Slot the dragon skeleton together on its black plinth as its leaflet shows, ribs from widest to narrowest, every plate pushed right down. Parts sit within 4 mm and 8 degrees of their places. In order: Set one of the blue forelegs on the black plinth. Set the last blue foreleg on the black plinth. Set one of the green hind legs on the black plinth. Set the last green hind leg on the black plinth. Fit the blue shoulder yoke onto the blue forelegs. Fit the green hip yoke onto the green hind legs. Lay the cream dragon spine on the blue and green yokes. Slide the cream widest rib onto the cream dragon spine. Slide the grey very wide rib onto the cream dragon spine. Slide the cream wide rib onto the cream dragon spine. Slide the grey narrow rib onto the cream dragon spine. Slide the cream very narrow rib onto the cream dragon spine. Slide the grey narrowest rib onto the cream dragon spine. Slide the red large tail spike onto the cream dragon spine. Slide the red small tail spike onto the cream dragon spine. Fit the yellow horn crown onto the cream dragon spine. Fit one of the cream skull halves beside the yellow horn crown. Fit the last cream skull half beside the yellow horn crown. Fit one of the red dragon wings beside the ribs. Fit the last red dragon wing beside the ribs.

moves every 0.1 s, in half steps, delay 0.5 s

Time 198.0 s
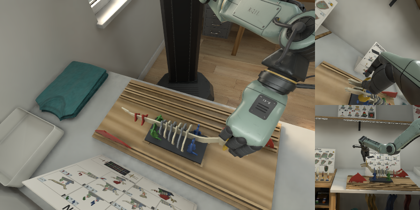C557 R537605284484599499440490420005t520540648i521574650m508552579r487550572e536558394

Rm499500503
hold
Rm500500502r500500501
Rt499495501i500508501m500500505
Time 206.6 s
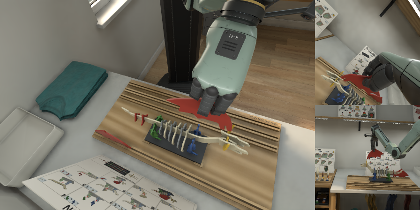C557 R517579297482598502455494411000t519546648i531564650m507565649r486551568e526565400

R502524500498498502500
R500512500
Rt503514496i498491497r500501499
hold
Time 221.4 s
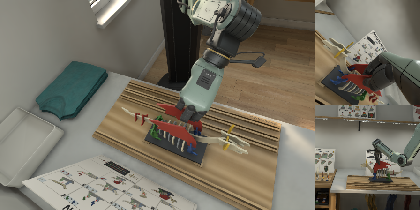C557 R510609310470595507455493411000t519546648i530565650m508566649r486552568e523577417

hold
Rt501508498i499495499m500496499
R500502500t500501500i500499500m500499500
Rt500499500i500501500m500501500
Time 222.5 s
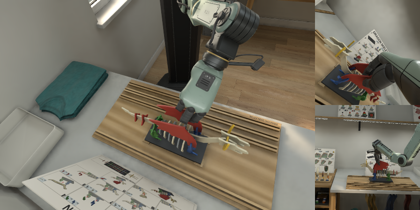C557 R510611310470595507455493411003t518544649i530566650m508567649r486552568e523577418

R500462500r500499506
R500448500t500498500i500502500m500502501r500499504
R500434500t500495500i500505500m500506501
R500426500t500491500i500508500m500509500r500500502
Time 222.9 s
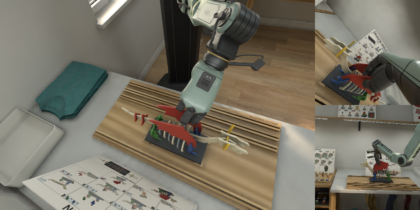C557 R511611310470595507455493411011t518541648i530571650m508572649r486552569e523577418

R498424500t501489500i500510500m500511500r500500501
R498426498t501489500i500511500m500511500
R500432500t500491500i500509500m500509500
R500440500m500505500
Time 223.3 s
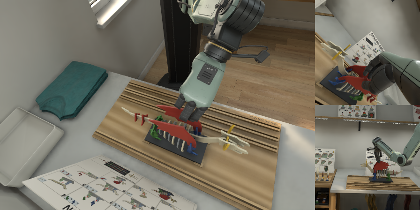C557 R511603310470595507455492411016t519539648i530574650m508574649r487549578e524576416

R500456500
R500472500
R500488500
hold
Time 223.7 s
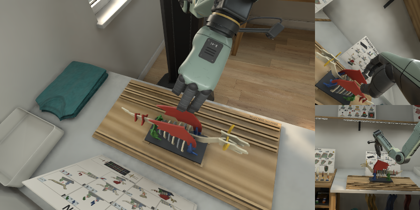C557 R510587310470595507455492411039t520527648i530585650m508586650r487548580e524573410

hold
hold
hold
hold
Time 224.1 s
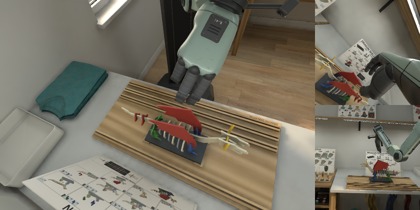C557 R510576310470595507455493411050t519522648i530591650m508591650r487548580e525570406

hold
hold
hold
hold
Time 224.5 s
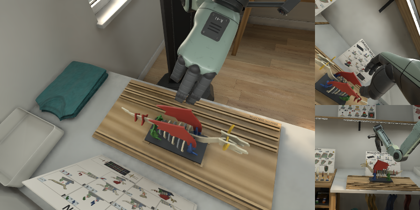C557 R510576310470595507455493411050t519522648i530591650m508591650r487548580e525570406

hold
hold
hold
hold
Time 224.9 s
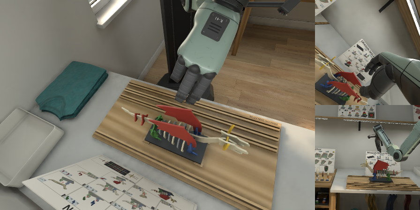C557 R510576310470595507455493411050t519522648i530591650m508591650r487548580e525570406

done
